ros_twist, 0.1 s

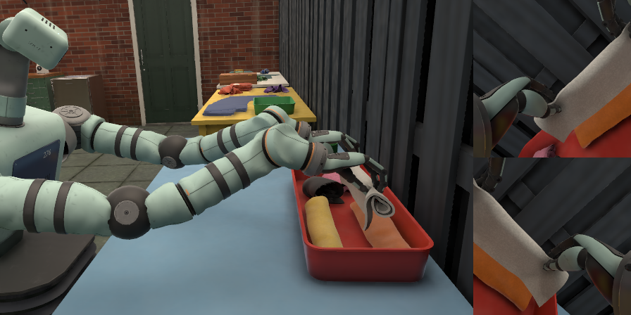R 855 -83 142, 53 0 -85, 85 -1 53, 7, tips 13 37 105, 18 54 106, 4 59 104. L 853 87 143, 53 0 -85, -85 0 -53, 9, tips 13 -37 104, 19 -56 106, 4 -62 105. Base. Camera 641 -776 425, -5 96 -29, 100 4 -4

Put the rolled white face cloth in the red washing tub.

right_twist: {linear: {x: -0.002, y: -0.001, z: -0.060}, angular: {x: 0.00, y: 0.00, z: 0.00}}
right_gripper: {position: 0.000}
right_thumb: {thumb_x: 0.000, thumb_y: 0.000, thumb_z: 0.000}
right_index: {index_x: 0.000, index_y: 0.000, index_z: 0.000}
right_middle: {middle_x: 0.000, middle_y: 0.000, middle_z: 0.000}
left_twist: {linear: {x: -0.003, y: 0.001, z: -0.057}, angular: {x: -0.01, y: 0.02, z: 0.00}}
left_gripper: {position: 0.000}
left_thumb: {thumb_x: 0.000, thumb_y: 0.000, thumb_z: 0.000}
left_index: {index_x: 0.000, index_y: 0.000, index_z: 0.000}
left_middle: {middle_x: 0.000, middle_y: 0.000, middle_z: 0.000}
cmd_vel: {linear: {x: 0.000, y: 0.000}, angular: {z: 0.00}}
